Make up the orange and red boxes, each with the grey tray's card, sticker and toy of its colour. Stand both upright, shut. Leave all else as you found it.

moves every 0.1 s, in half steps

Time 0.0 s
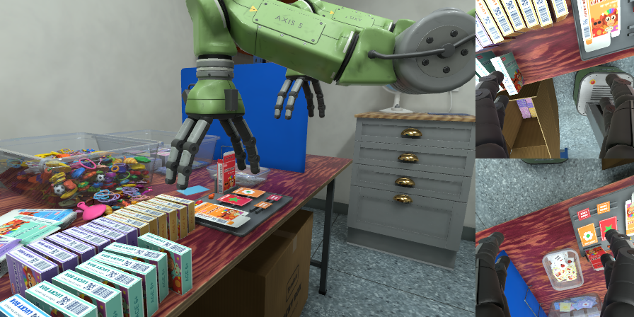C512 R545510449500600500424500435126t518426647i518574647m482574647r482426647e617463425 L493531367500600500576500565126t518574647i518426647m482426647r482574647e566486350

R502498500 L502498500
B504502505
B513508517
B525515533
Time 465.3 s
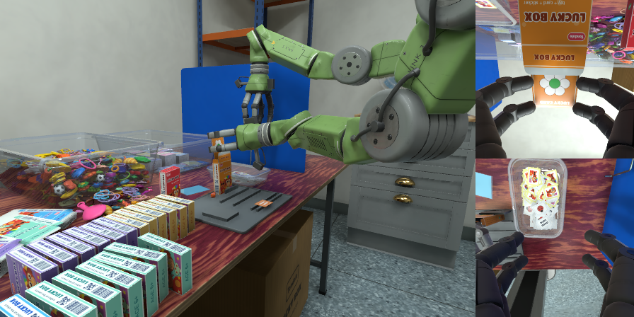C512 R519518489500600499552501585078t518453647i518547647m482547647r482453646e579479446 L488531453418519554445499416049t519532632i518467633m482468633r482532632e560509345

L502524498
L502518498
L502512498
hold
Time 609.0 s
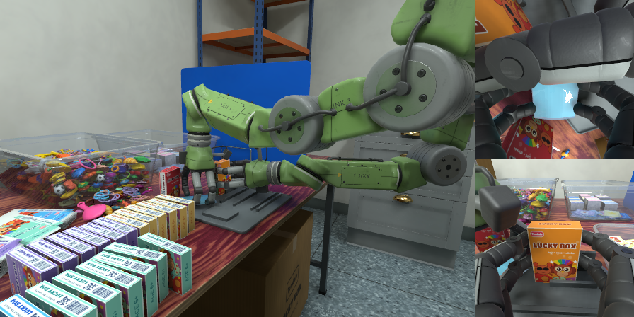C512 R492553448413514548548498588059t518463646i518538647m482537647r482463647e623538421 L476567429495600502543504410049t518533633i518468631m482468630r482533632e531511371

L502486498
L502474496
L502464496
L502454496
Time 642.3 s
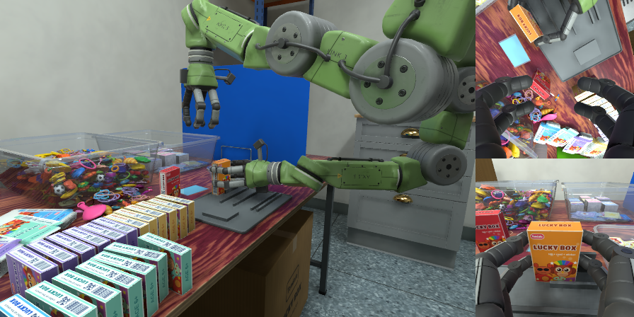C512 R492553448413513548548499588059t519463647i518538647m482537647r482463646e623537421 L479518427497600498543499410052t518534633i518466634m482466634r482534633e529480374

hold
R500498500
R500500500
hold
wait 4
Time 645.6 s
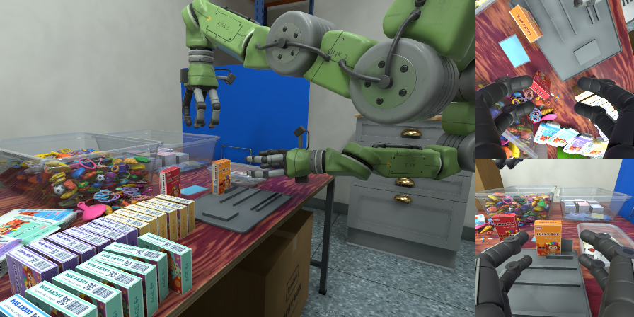C512 R517543440413513548548499588066t519459647i518541647m482541647r482459646e646531428 L479518427497600498543499410052t518534633i518466634m482466634r482534633e529480374

hold
hold
hold
R502500498
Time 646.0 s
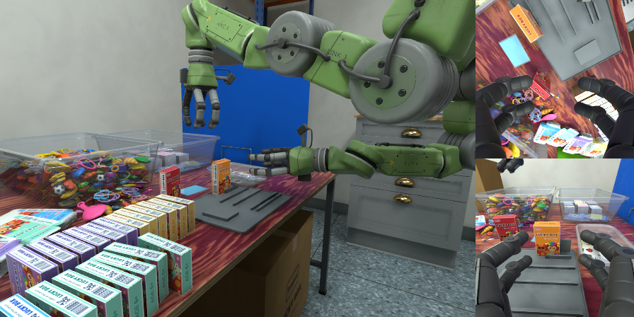C512 R518542440413513548548499588066t519459647i518541647m482541647r482459646e647530429 L479518427497600498543499410052t518534633i518466634m482466634r482534633e529480374

hold
hold
hold
hold
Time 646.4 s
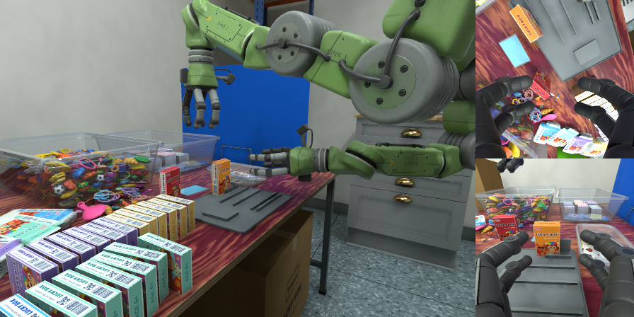C512 R518542440413512548548499588066t519459647i518541647m482541647r482459646e647530429 L479518427497600498543499410052t518534633i518466634m482466634r482534633e529480374

done
